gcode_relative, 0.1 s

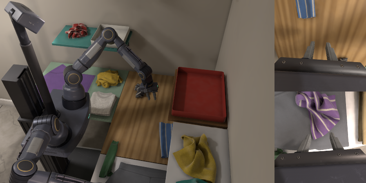R 438 -502 885, 6 -2 -100, -22 -98 0, 53. L 559 257 931, 21 -1 -98, -98 6 -21, 31. Base. Camera 681 -927 2154, -13 70 -70, 99 16 -2

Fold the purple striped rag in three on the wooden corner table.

T1 G91 G1 X-6.3 Y3.7 Z-5.0 A0.3 B0.8 C0.4 S49.8
